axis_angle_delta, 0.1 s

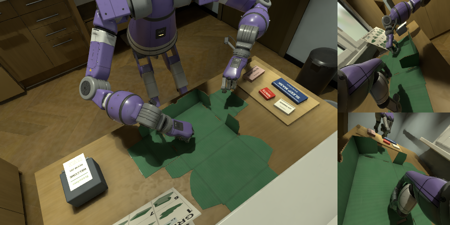R 501 -98 11, -5 2 -100, 36 93 0, 0, tips 18 43 106, 19 52 107, 6 45 63, -10 43 56. L 397 165 79, 14 -3 -99, -57 82 -11, 33, tips 15 -14 110, 15 -80 111, 6 -43 74, -10 -41 66. Base. Camera 881 -242 722, -59 16 -79, 37 93 -9

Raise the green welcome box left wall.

right position: 0.0 0.0 0.0; rotation: -0.99 -0.10 0.05 0.1; thumb: 0.4 2.0 -1.6; index: 0.4 -1.9 -1.4; middle: 0.0 -0.1 0.0; ring: 0.0 0.0 0.0
left position: 0.7 3.1 -3.2; rotation: 0.01 -0.36 0.93 7.0; gripper: 3.3; thumb: 0.0 0.0 0.0; index: 0.0 0.0 0.0; middle: 0.0 -0.1 -0.1; ring: 0.0 0.0 0.0
base: 0.0 0.0 0.0
